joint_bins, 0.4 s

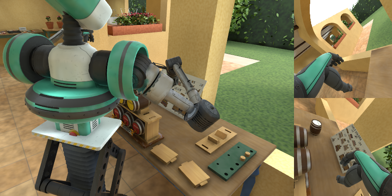R joints 15 54 -11 124 47 -79 26, 453 -260 266, 0 1 -100, 99 16 0, 38, tips 15 20 124, 24 73 126, 7 74 126, -10 40 66, -22 39 60. L joints 57 57 -32 106 36 -72 34, 601 327 460, 42 14 -90, -90 -5 -43, 81, tips 15 1 125, 21 -95 126, 4 -95 126, -13 -95 122, -27 -95 107. Torso joints 348. Base. Camera -546 -429 712, 86 25 -44, 29 -96 2

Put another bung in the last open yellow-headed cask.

74 138 177 118 112 140 154 102 128 128 128 128 128 128 128 128 128 128 128 128 128 128 128 128 128 128 128 128 128 128 215 128 128 128 128 128 128 128 128 128 128 128 128 128 128 128 128 128 128 128
